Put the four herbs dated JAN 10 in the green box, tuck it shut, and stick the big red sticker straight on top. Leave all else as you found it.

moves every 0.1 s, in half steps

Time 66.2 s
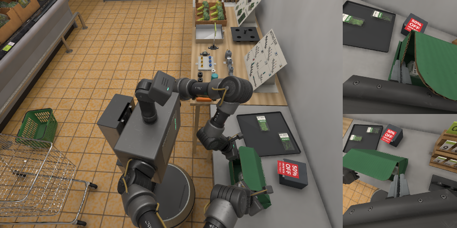C552 R571714308550582525544500410003e499650242 L580744366570571497500496400002e555643387

hold
hold
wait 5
R505486519501486498495
R512474544504472493500
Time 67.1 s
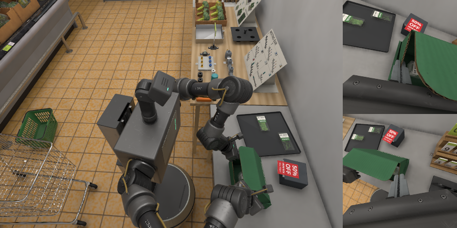C552 R572712310550582529549500413003e499650242 L580744366570571497501496400002e555643387

R516476576506466490500
R514490600508466490500e542504524
R512502615510468489500e554508533
R511504619511470489500e557514536
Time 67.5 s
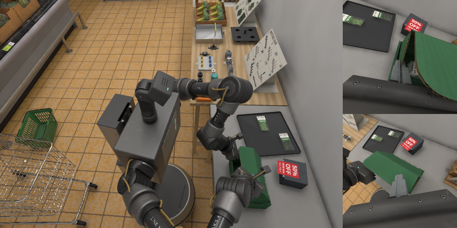C552 R575711329547577544567500426000e506651246 L580744366570571497500496400002e555643387

R511506619511470489500e562520539
R510506613511472489500e561522542
R508514577508480492500
R504526532
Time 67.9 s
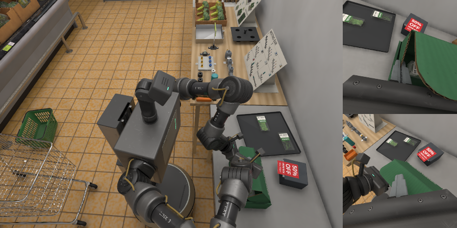C552 R577713347544571555578500438000e518654254 L580744367570571497500496400002e555643387

R501534504
R499532496
R495528497
R492520500 L500500500499500498520
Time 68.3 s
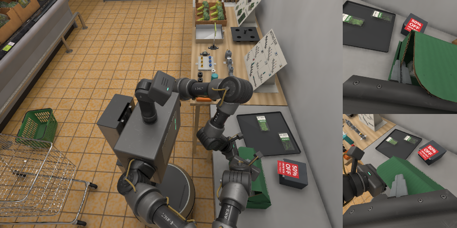C552 R576719347544571556578500438000e519659253 L580744366570571497500496400002e555643387

R492514502
hold
hold
L496496501501500502500
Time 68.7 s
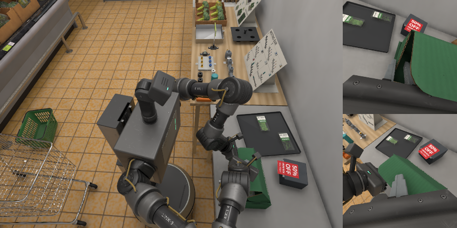C552 R575720347544571556578500438000e520660253 L580744366571571497500496400022e555643386

L483478505502502508500
L467458509506504515500
L470450519507512519500
R496504501 L481456530506518523495
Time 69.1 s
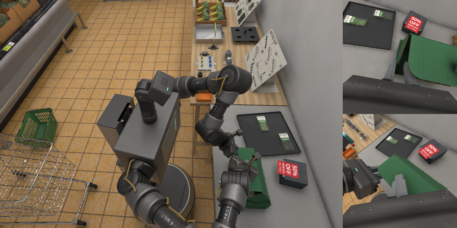C552 R575720347544571556578500438000e520660253 L575736368563577497495500400022e554636394

L498472538502526524500
L507480542500528525500
L513490534491528521503
R498502501 L518500522484526517511
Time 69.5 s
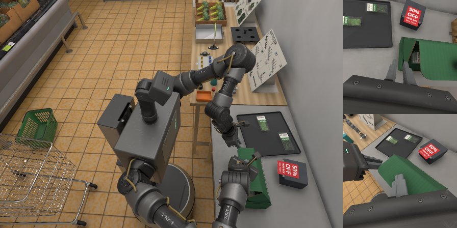C552 R575720347544571556578500438000e520660253 L576733375549586484477495403017e564632421

R490514501 L523510510475524513500
R484528500 L528516503470520510517
R480538501 L531520500465520509500e546590647
R482536501 L531522498463518508507
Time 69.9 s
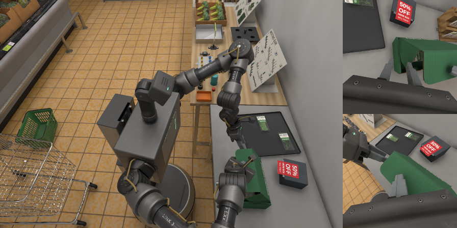C552 R572725347544571556578500438000e520663252 L582736376539583461465474410042e575645448

R485524500 L531520498463518508500
L529518499463518508508
L531518498463518508500
L531518498463518508507
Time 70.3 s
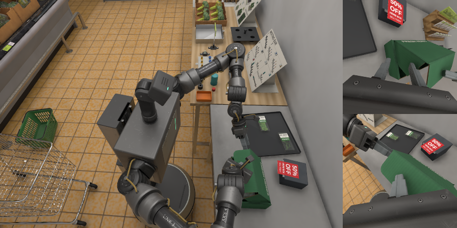C552 R571727347544570556578500438000e520664251 L588740376529572438457452424057e577668475

R500502500 L531518498463520510500
L529516499463520510508
L529516500463520508500
L529514500463518508507
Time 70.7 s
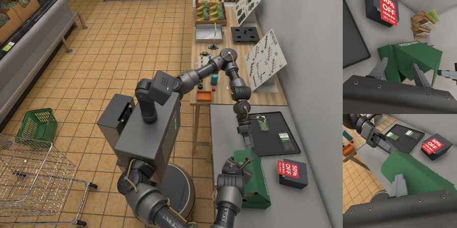C552 R571727347544571555578500438000e520664251 L594743376516557419452433444072e572686491

L529514500463518508500
L527514499463520510507e492552510
L529514500461520508500e495552503
L528514503463518508508e500552494
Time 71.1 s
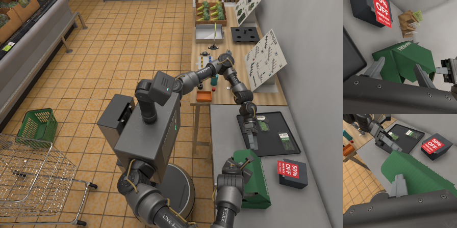C552 R571727347544571555578500438000e520665251 L599746376502535406450419469086e569697494

L528514505463518508500
L528516505465518509507
L530512504463518510500
L528512505465518509500
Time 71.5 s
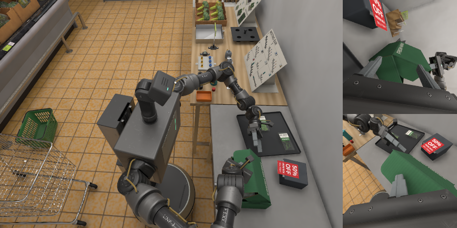C552 R571727347544571555578500438000e520664251 L605749378489511401453412495094e570709491

L516510504479512506500
L507506502
L500500500498500501500
hold
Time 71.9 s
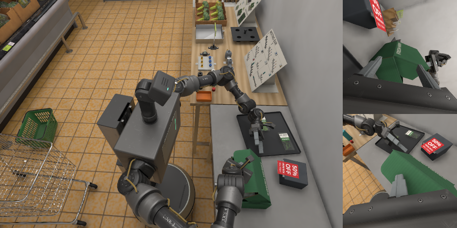C552 R571727347544571555578500438000e520664251 L606750378485505401454411503094e571715487

hold
hold
L496500455
L494500410
L490500378499500498500
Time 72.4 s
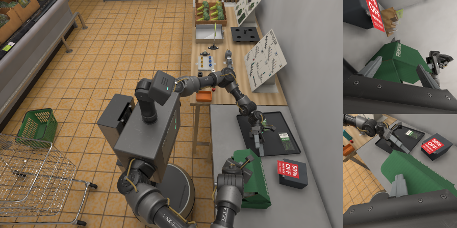C552 R571727348544571555578500438000e520664251 L606750371485504401454411503094e573716482

L491500382500500500495
L487502406
R500504500 L484504434501498502497e516506452
R496516501 L484504465500498494500
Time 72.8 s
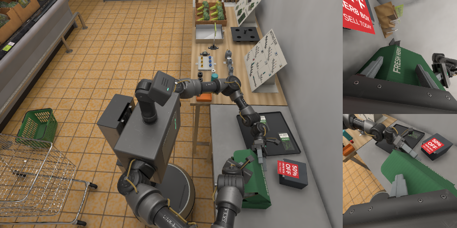C552 R571727347544571556578500438000e520665251 L604750351485504401455411503089e578719469

R492530502 L488504487500500485500
R493538504e509518502 L491504498500500484500
R499536502e509518504 L494504500498500486500
R502534501e509522502 L494504502499500490500
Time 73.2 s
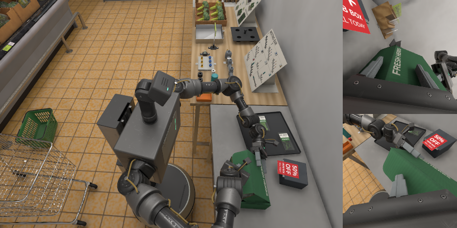C552 R570733348544571555578500438000e522668251 L602750350486505401447416503088e579718469

R504532501e511530501 L494504500499500490497
R506532500e511530503 L494504500500500485500
R508532500 L494504502499502482500
R509530502 L494504502500502484500
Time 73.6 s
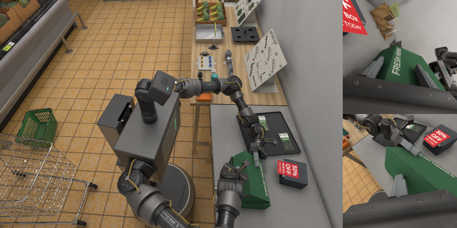C552 R570739348544571556579500438000e523673251 L601751350486506401439421504085e579717469

R508528500 L494506502501500487500
R508524500 L494506502499500490500
R508522500 L494504502499500490500
R506520500 L494504502499502488500
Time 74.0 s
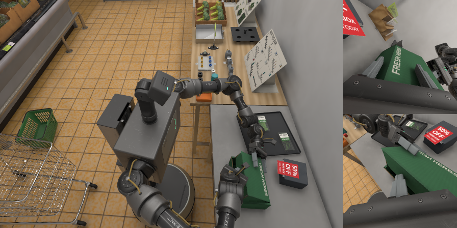C552 R571744348544571556579500438000e524677251 L601751350487506401433426504085e579717469

R504520501 L494506500500502485497
R500520500 L494506500500502485500
R498518501 L494506500500502485500
R494520500 L492506500500502484500
